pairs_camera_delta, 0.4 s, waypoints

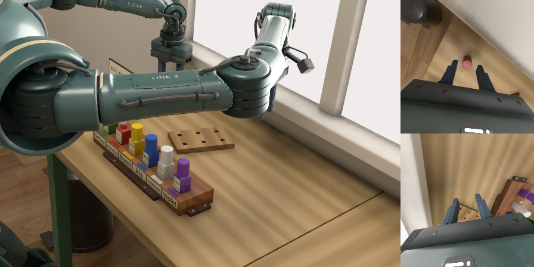R 142 -53 1214, -8 87 49, -48 40 -78, 38. L -87 -149 1577, -7 87 49, 87 30 -39, 44. Base. Camera 699, 7 -87 -49

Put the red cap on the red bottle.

R: rotation rx=-0.2 ry=+0.1 rz=-0.1 | L: position x=-3 y=+29 z=+16 rotation rx=+0.0 ry=+0.5 rz=+0.2 | base forward=+0 left=+0 turn_left=+0.0
